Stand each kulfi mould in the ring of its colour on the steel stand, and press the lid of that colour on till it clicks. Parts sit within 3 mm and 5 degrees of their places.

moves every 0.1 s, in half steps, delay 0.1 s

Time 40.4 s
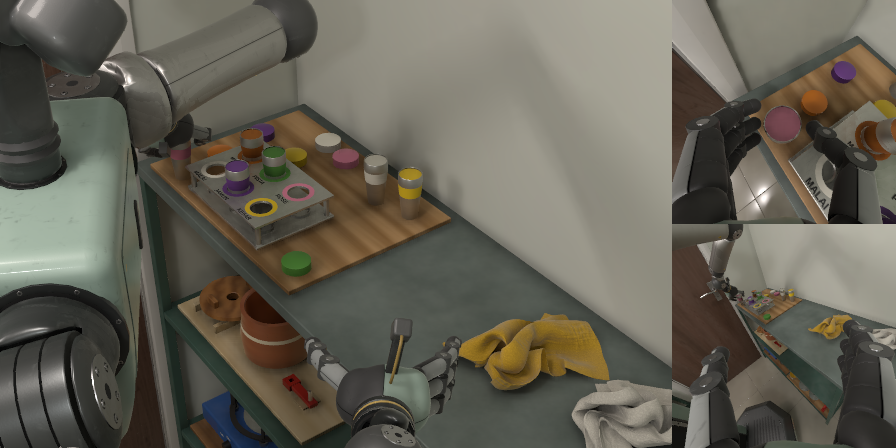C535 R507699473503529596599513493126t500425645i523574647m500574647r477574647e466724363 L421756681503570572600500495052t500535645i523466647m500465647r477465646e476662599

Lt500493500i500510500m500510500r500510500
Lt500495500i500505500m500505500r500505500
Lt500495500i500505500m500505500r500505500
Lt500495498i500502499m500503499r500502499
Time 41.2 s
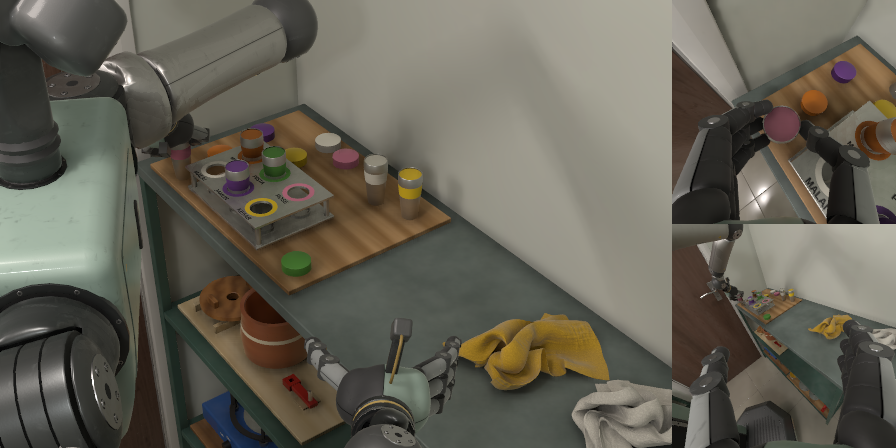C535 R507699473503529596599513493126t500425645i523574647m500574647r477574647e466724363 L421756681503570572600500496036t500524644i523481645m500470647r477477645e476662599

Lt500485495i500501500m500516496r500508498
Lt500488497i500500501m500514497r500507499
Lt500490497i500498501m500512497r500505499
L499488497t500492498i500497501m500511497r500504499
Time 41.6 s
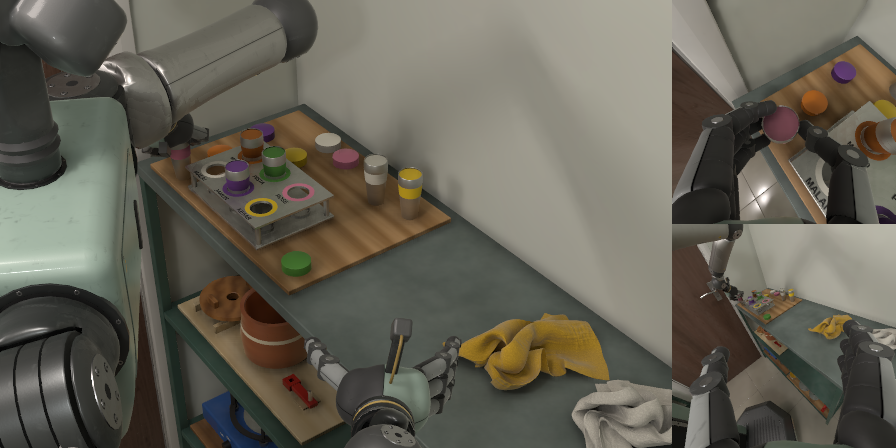C535 R507699473503529596599513493126t500425645i523574647m500574647r477574647e466724363 L421756681503570572600500496036t500524644i523483645m500470647r477477646e476662599

L501470498t500493498i500496501
L507444494500504500500t500494498m500510497r500503499e515476491
L515422485500510500500t500494499m500512497e519470482
L528414475500514500500t500494499m500513497r500502500e525466474
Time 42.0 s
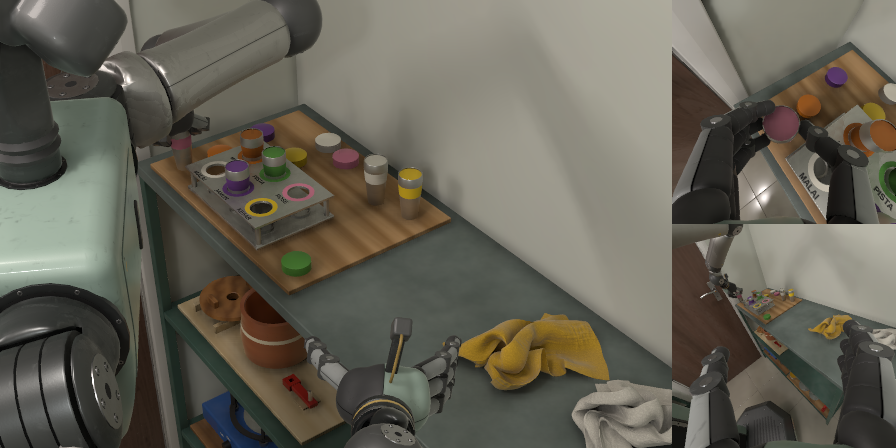C535 R507699473503530596599513493126t500425645i523574647m500574647r477574647e466724363 L423745680506570571600500492037t500525644i523480645m500470647r477477646e479658596

L547418468500516500500e533464460
L562432459499518502500e537464455
L573444453501520503500
L579456450500520500500
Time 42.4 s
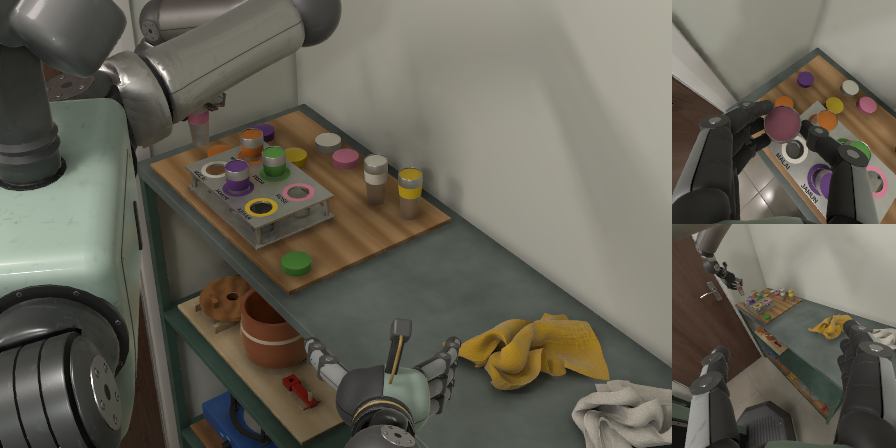C535 R507699473503529596599513493126t500425645i523574647m500574647r477574647e466724363 L437731672514570570598501480037t500526645i523479646m500471647r477478646e487650587

L581468446500520500500t500493498m500510498r500501500
L581478446500520500500
L583488445500522500500t500494498
L586500444499522502500
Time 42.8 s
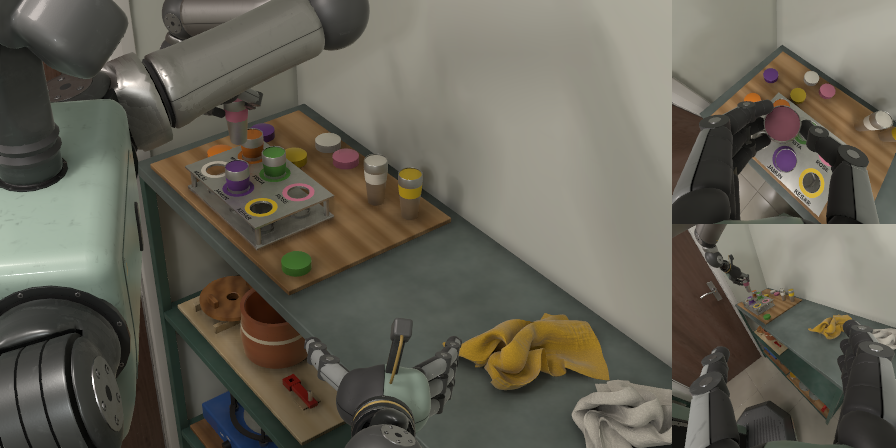C535 R507699473503529596599513493126t500425645i523574647m500574647r477574647e466724363 L453726662522570568594502467037t500526645i523479646m500471647r477478646e493647577

L583514445499522502500e533502436
L577528449500522500500e527510444
L565542457500520500500t500493498e521522457
L547548468500516500500i500501499e517532472
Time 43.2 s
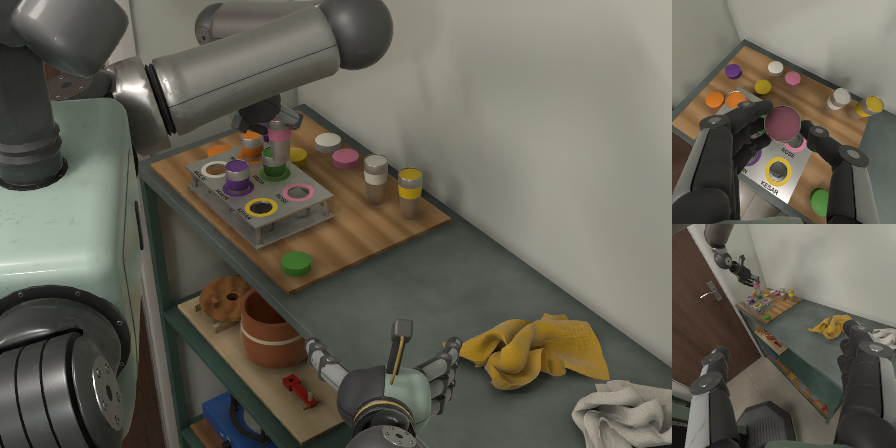C535 R507699472503529596599513493126t500425645i523574647m500574647r477574647e466724363 L473732650533571563587503451037t500526645i523479646m500472647r477478646e501649562

L524542484500512500500e507528490
L507530494i500501500m500511497
Lt500492498r500502499
Lt500491498m500512497
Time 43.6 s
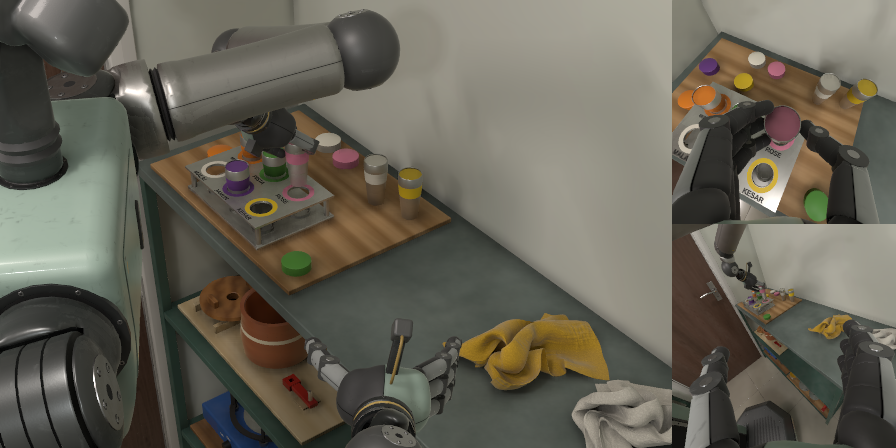C535 R507699473503529596599513493126t500425645i523574647m500574647r477574647e466724363 L476739648536571561584503446037t500526645i523480645m500472647r477478646e502653561

Li500501500
hold
L497504497t500492498m500511497
L497516497
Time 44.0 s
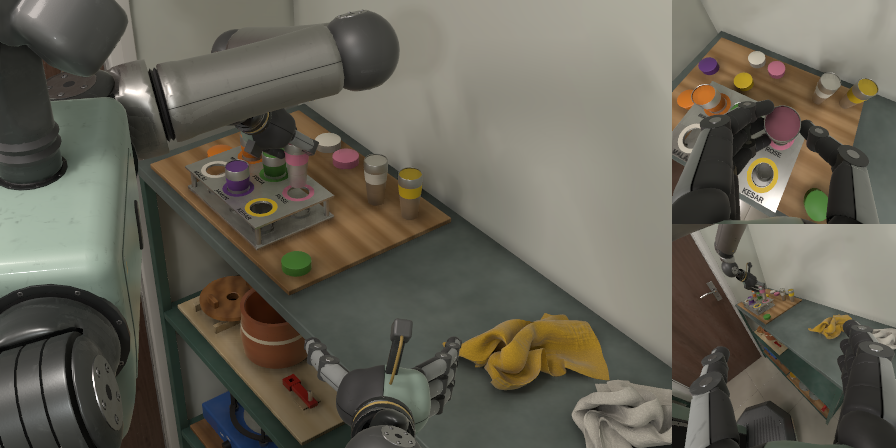C535 R507699472503529596599513493126t500425645i523574647m500574647r477574647e466724363 L476739648537571561584503446037t500526645i523480646m500472647r477478645e502653561

L496524498r500501500
L496528498t500493498
L496532498i500500501
L496532498
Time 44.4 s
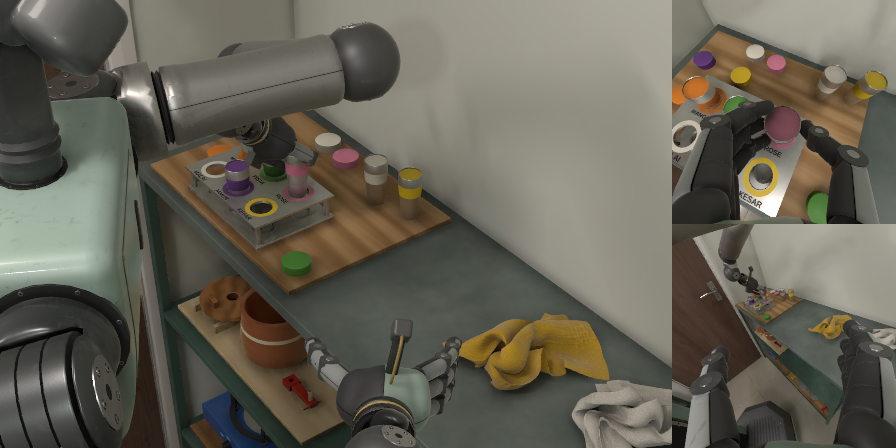C535 R507699472503529596599513493126t500425645i523574647m500574647r477574647e466724363 L476746648537571561584503446037t500526645i523480646m500472647r477478646e502658561

L496530498
L496526498m500510498
L498520499t500494499m500509498
L499514497i500500499m500508498r500501500
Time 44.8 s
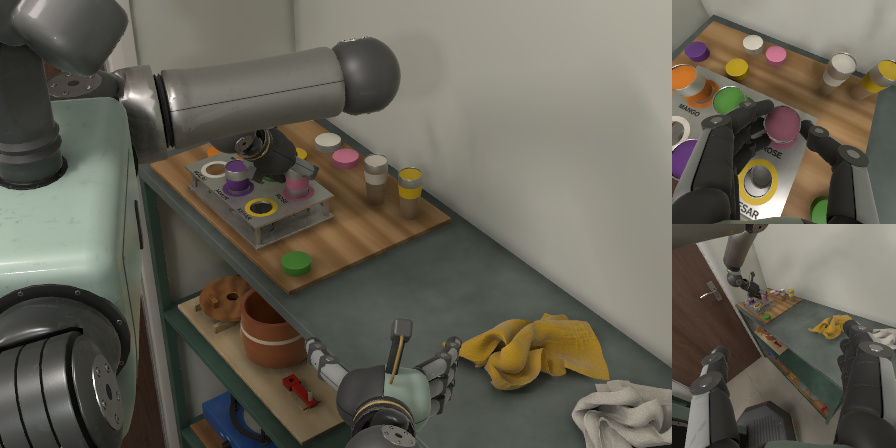C535 R507699472503529596599513493126t500425645i523574647m500574647r477574647e466724363 L476752648537571561584503446037t500526645i523480647m500472647r477478646e503662561

L498508499m500509498
L496502498i500499500
Lt500494499m500510498
hold
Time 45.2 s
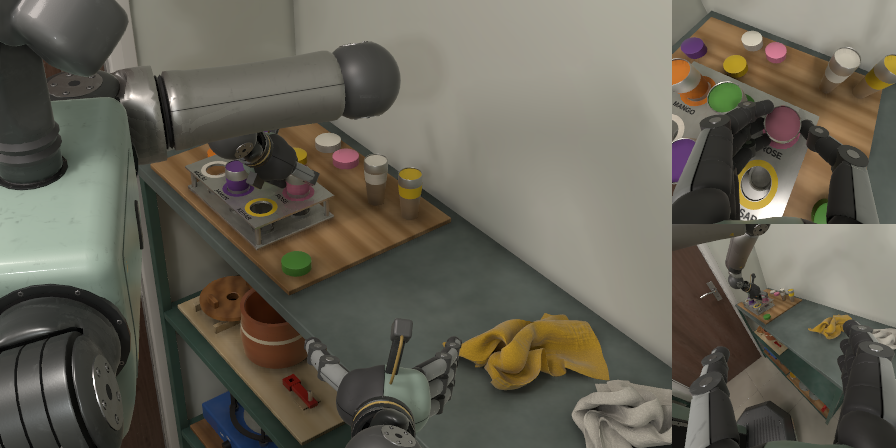C535 R507699472503529596599513493126t500425645i523574647m500574647r477574647e466724363 L476753648537571561584503446037t500526645i523479646m500472647r477478646e503663561

hold
L498496499t500497499m500504499r500500499
Lt500499500m500499500r500499500
L498494499t500501500
Li500499500m500499500
L498494499t500501500i500498500r500499500
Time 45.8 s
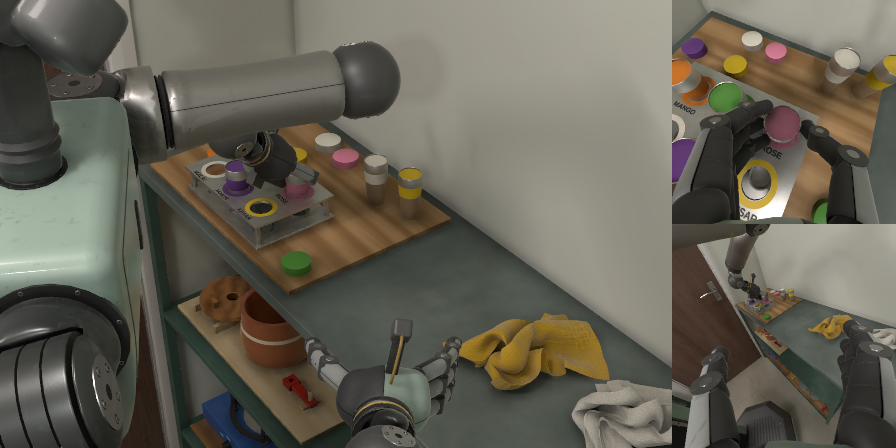C535 R507699472503529596599513493126t500425645i523574647m500574647r477574647e466724363 L476753648537571561584503446040t500528645i523479646m500470647r477477646e503663561

Lt500502500m500499500r500498500
Lt500505500i500494500m500496500r500494501
Lt500508499i500489500m500493499r500490500
Li500489500r500491500
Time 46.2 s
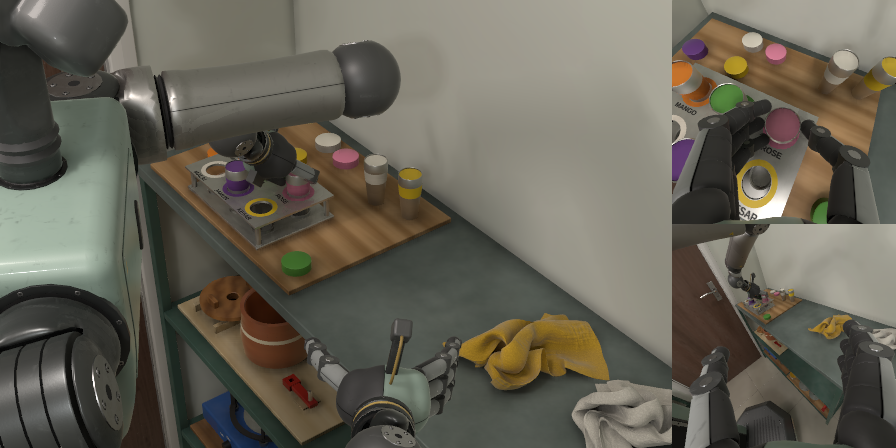C535 R507699472503529596599513493126t500425645i523574647m500574647r477574647e466724363 L476752648537571561584503446045t500531645i523475646m500468647r477474646e503663561

Lm500497499r500493500
Lm500501500
L496494498e499492502
L496480498t500501500m500501500e502486501
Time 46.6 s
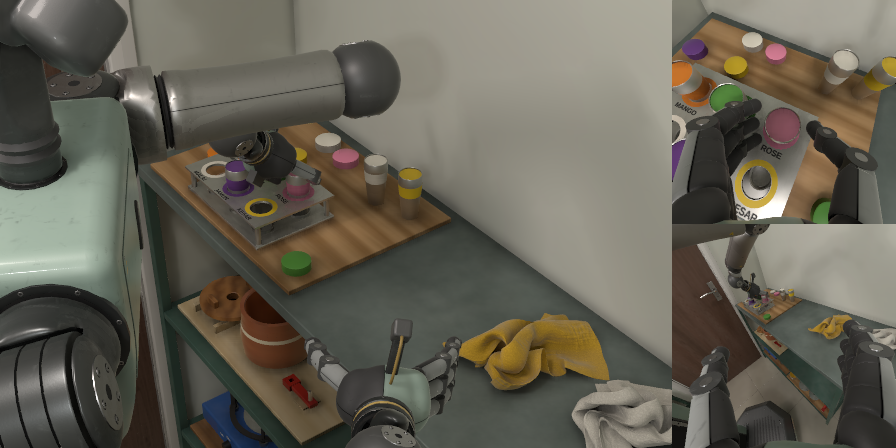C535 R507699472503529596599513493126t500425645i523574647m500574647r477574647e466724363 L476752648537571561584503446054t500536645i523466646m500464646r477466646e502662561

L501460498e502474495
L516440498500498500500
L536430498500496500500
L563440497500494500500
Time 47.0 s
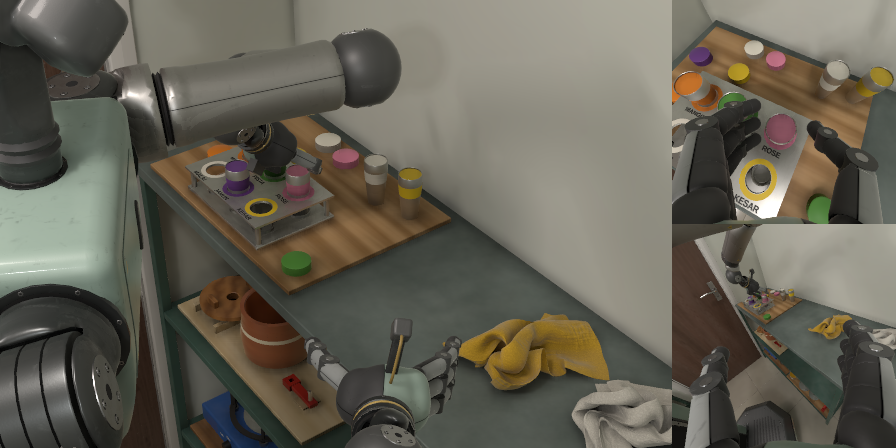C535 R507699473503529596599513493126t500425645i523574647m500574647r477574647e466724363 L477745648536571561585503447054t500536645i523466646m500465646r477465646e503657559

L580462496499492497500
L595478498501490498500e513484421
L597494499501490498500e508492427
L599502498501490498500
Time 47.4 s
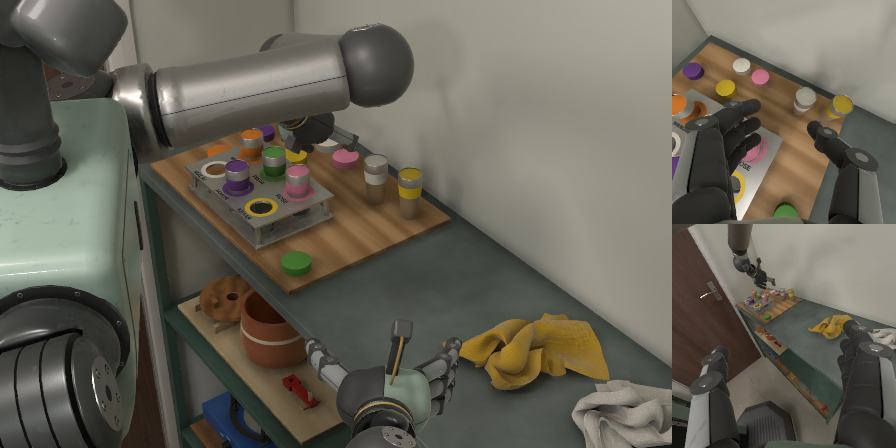C535 R507699472503529596599513493126t500425645i523574647m500574647r477574647e466724363 L497736647533570563588502452054t500537645i523465646m500465646r477465646e506650541

L596510496501492498500
L589516496501492498500
L580522496501492498500e503518479
L557520499501492498500
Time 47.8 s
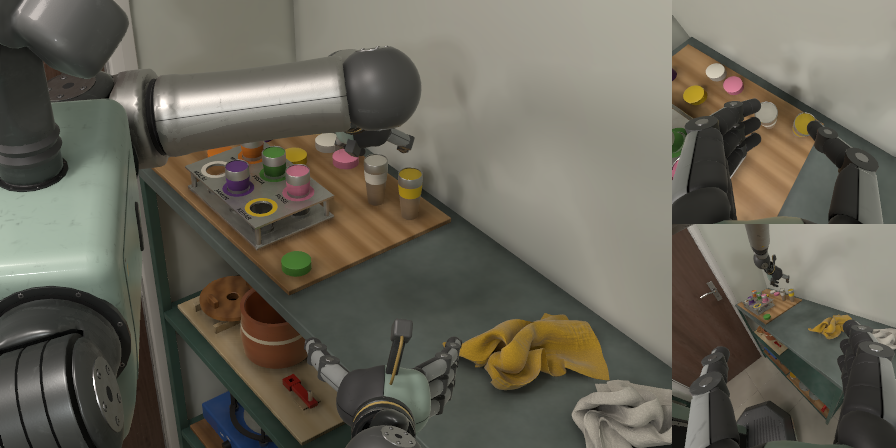C535 R507699472503529596599513493126t500425645i523574647m500574647r477574647e466724363 L515738647530570565590501457054t500537645i523465646m500465646r477465646e507652534

L536518498
L513510499500498500500
hold
hold
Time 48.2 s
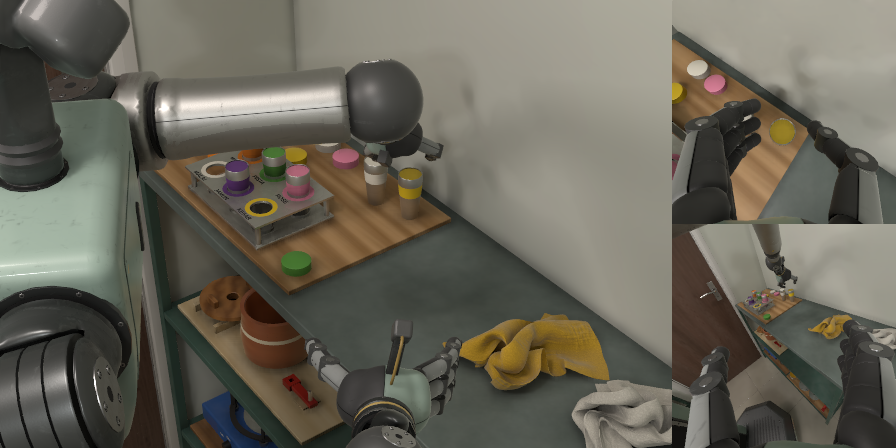C535 R507699472503529596599513493126t500425645i523574647m500574647r477574647e466724363 L524742647528570566592501461054t500537645i523465646m500465646r477465646e507655532

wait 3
L497500501
L497500503
hold
hold
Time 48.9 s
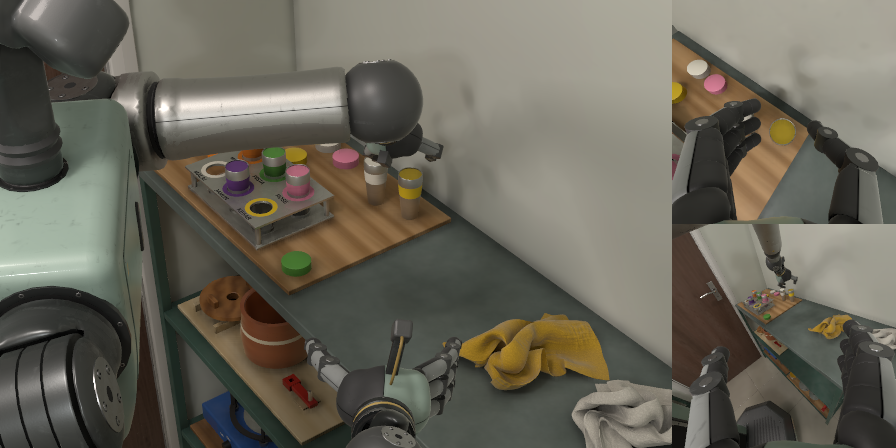C535 R507699472503529596599513493126t500425645i523574647m500574647r477574647e466724363 L524742647528570566592501461054t500537645i523465646m500465646r477465646e507655532

hold
L500510500
L500522500501498498500
L500532500
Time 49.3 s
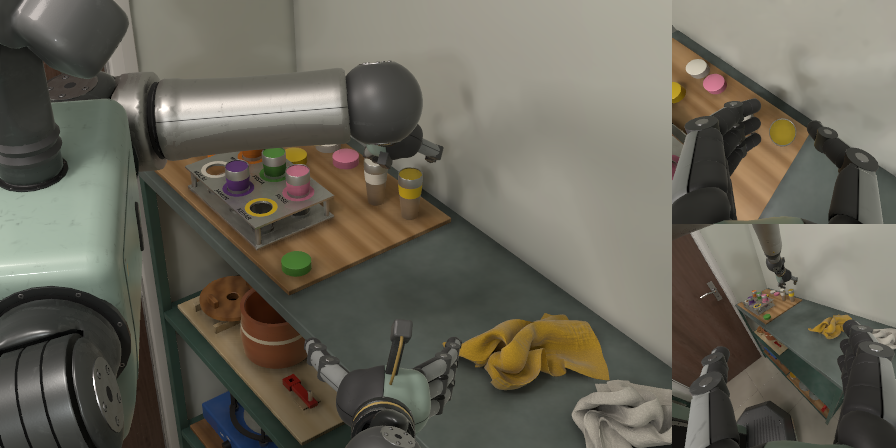C535 R507699472503529596599513493126t500425645i523574647m500574647r477574647e466724363 L524745647528570566592500462054t500537645i523465646m500465646r477465646e508657533

L498536499
L497538501
L497538501t500499500i500501500m500502500r500501500e501520512
L498528499t500498500m500501500e500514509
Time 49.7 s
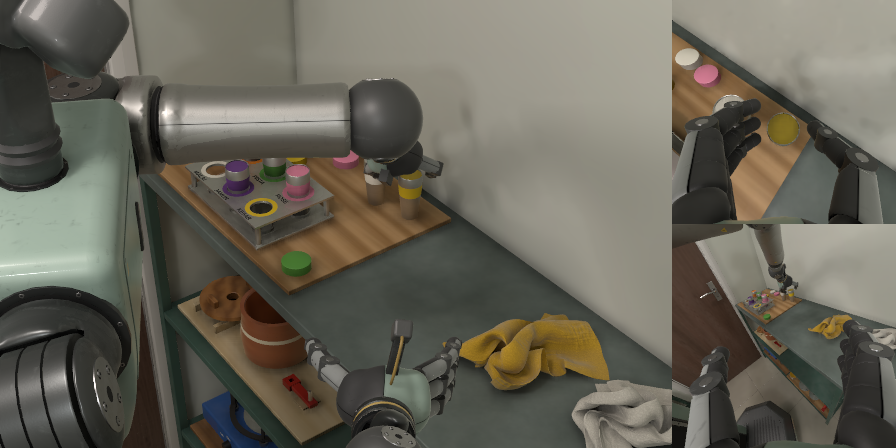C535 R507699472503529596599513493126t500425645i523574647m500574647r477574647e466724363 L524753647527569567592500462054t500537645i523466646m500465646r477465646e508662534

L498518499t500492499i500504500m500504500r500504500
Lt500499500i500500501m500501500r500500501
Lt500494500i500504500m500504500r500503500
Lt500502501i500501500m500501500r500501500
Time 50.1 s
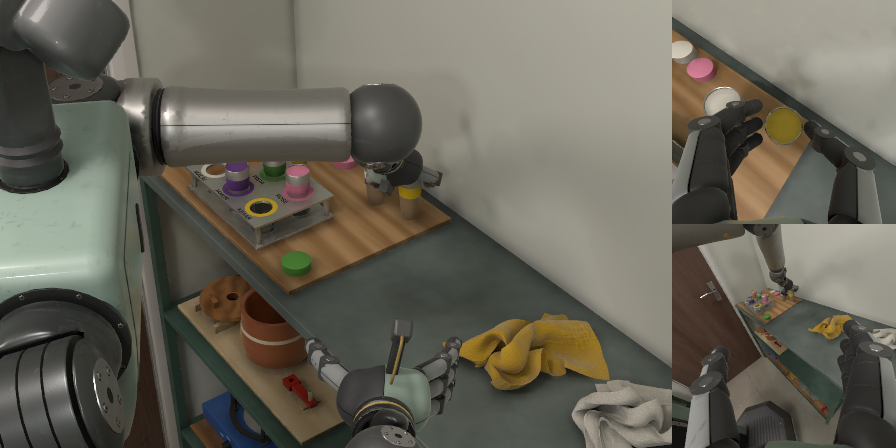C535 R507699472503529596599513493126t500425645i523574647m500574647r477574647e466725363 L524755647528569567592500462045t500532645i523469647m500469647r477468647e508664535

Lt500498501i500504500m500503500r500504500
Lt500496500i500505500m500505500r500505500
Lt500495500i500505500r500505500
Lt500495500i500505500m500505500r500505500
Lt500499500i500501500m500501500r500501500
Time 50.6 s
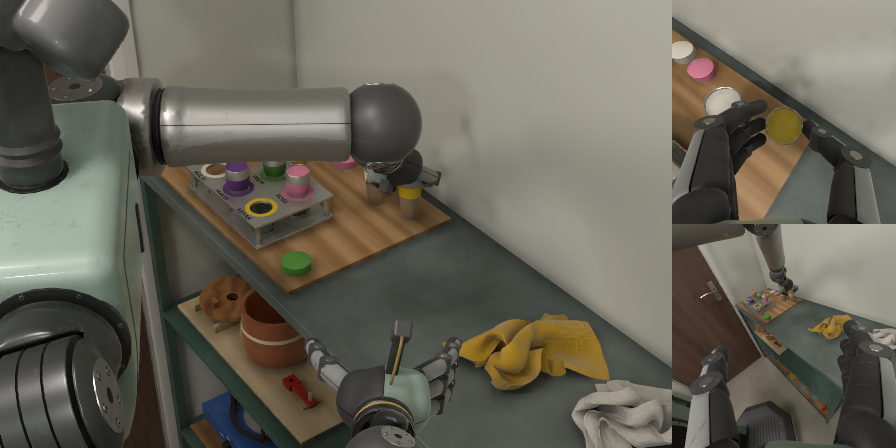C535 R507699472503529596599513493126t500425645i523574647m500574647r477574647e466725363 L524755647528569567592500462039t500529645i523474647m500472647r477473647e508664535

Lt500489497i500505499m500506499r500504499
Lt500479492i500510497m500511497r500509497
Lt500476491i500512497m500514496r500511497
Lt500481493i500507498m500516496r500508498
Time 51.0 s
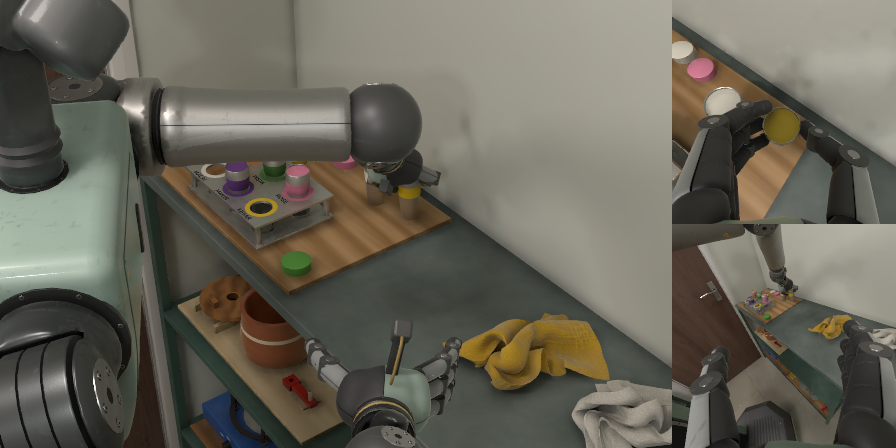C535 R507699472503529596599513493126t500425645i523574647m500574647r477574647e466725363 L524755647528569567592500462036t500524643i523482644m500470647r477476646e508664535

Lt500484495m500519495r500510498
Lt500486496i500499501m500516497r500509498
Lt500488497i500498501m500514497r500508498
Lt500489497i500497501m500513497r500507498
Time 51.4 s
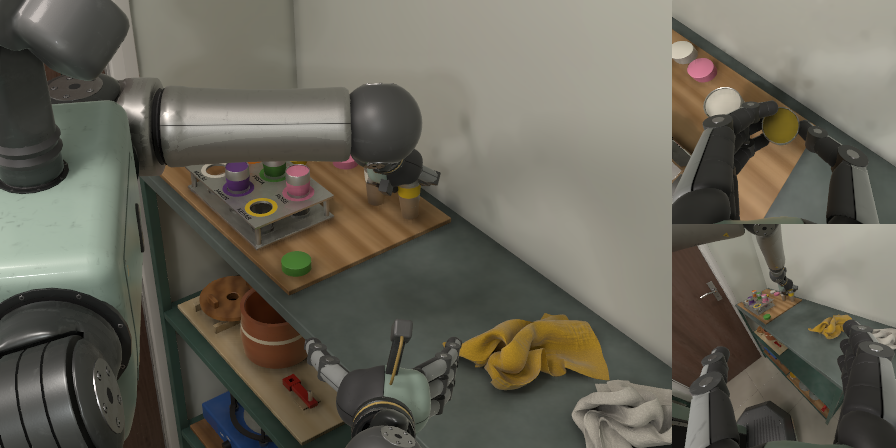C535 R507699472503529596599513493126t500425645i523574647m500574647r477574647e466725363 L524755647528569567592500462036t500524644i523484644m500470647r477476646e508664535

L496490500500502500500t500491498i500496501m500511498r500505499
L494472499t500492498
L479452497500506500500t500493498m500513497r500504499
L453438492500510500500t500493498r500503499
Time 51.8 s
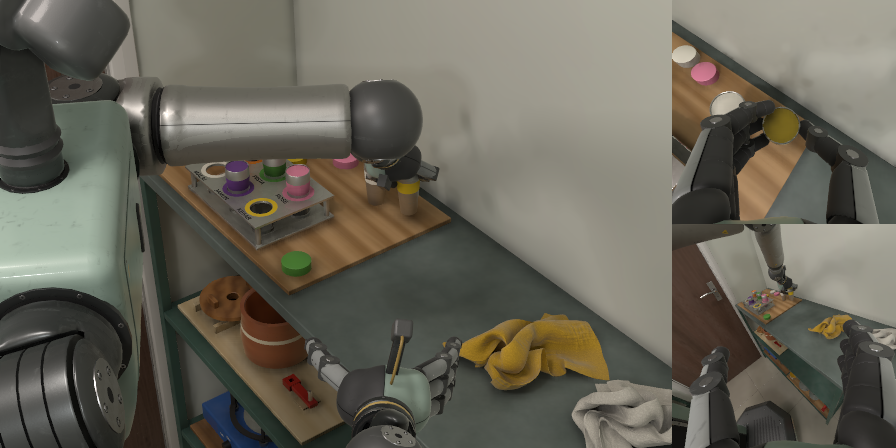C535 R507699472503529596599513493126t500425645i523574647m500574647r477574647e466725363 L524752647528569566592500461037t500525644i523481645m500470647r477476646e508662534

L432432492500512500500t500494498m500512497
L420436489499512502500e498456510
L413442488499512502500t500493498r500503500e496454520
L411448489500512500500t500491498e494460533
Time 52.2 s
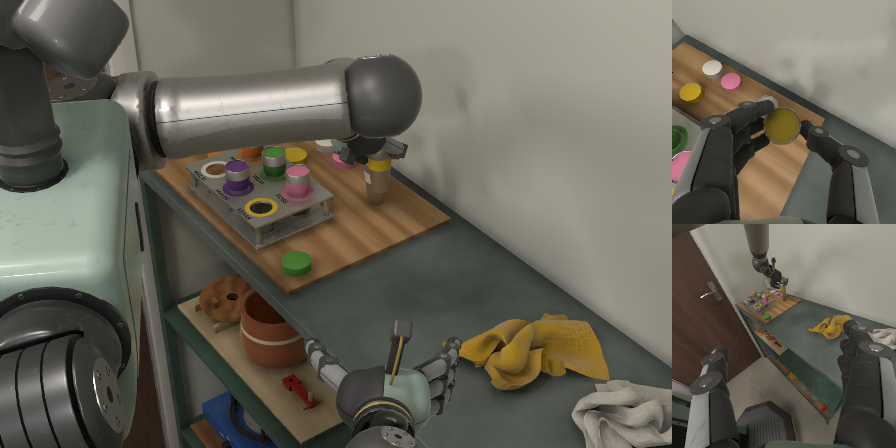C535 R507699472503529596599513493126t500425645i523574647m500574647r477574647e466724363 L509738645533570563588501453037t500526645i523480645m500471647r477477646e507654534

L406454489499512502500t500490498i500501500e492464549
L405456489499512502500m500512497r500504499e487462564
L403464488499512502500e478456584
L401472487499514502500t500492498m500509498r500503499e464454611
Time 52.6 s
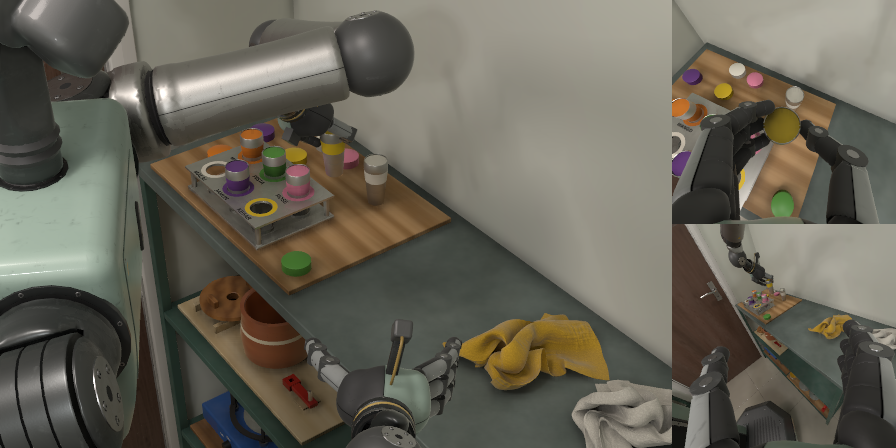C535 R507699472503529596599513493126t500425645i523574647m500574647r477574647e466724363 L489729642538570560584502445036t500526645i523481645m500471647r477477646e505645543

L400484489500514500500t500493498i500499500e446452633
L398498488500514500500m500508498r500502499e410430655
L409520488500514500500t500494498e382428658
L429548488497514501500m500510498r500502500e374456641
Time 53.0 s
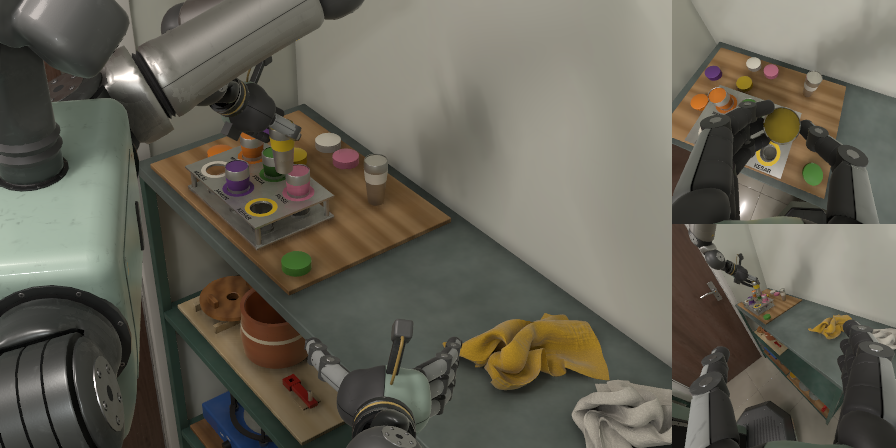C535 R507699472503529596599513493126t500425645i523574647m500574647r477574647e466724363 L468727639543570557578503438037t500526645i523480645m500471647r477477646e493633571

L455556493499512502500e398484602
L480546496499508502500t500493498m500511498e426494564
L493530495t500492498e457496533
hold
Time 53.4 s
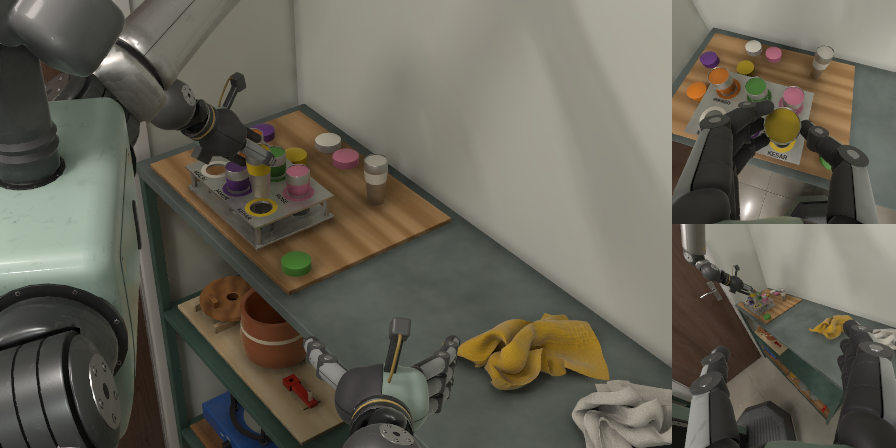C535 R507699473503530596599513493126t500425645i523574647m500574647r477574647e466724363 L460738638547571553573502432037t500526645i523480645m500472647r477477646e469627596

hold
hold
hold
Lt500493498
